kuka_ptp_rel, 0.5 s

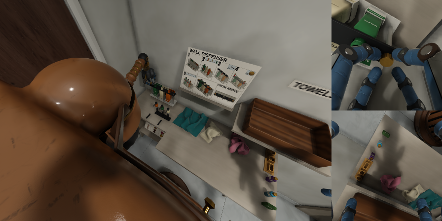R joints 83 74 -70 127 88 -115 -49, 487 -454 469, 0 0 -100, 0 100 0, 195, tips 0 -110 179, 109 0 179, 0 109 179, -109 0 179. L joints 75 54 -55 63 45 -88 -31, 625 816 199, 18 4 -98, -98 9 -18, 33, tips 0 27 178, 27 0 179, 0 -27 179, -27 0 179. Torso joints 511. Base. Head 45 53. Camera 87 53 946, 42 42 -80, 71 -70 0

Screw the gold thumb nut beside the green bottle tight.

L: PTP_REL {A1 -0.83, A2 0.22, A3 0.75, A4 -1.09, A5 -0.35, A6 -0.65, A7 3.54}
L: GRIP(31.9)
L: SET_thumb({thumb_x 0.0, thumb_y -2.1, thumb_z 0.0})
L: SET_index({index_x -2.7, index_y 0.0, index_z -0.1})
L: SET_middle({middle_x 0.6, middle_y 2.1, middle_z 0.1})
L: SET_ring({ring_x 2.2, ring_y -0.2, ring_z -0.3})
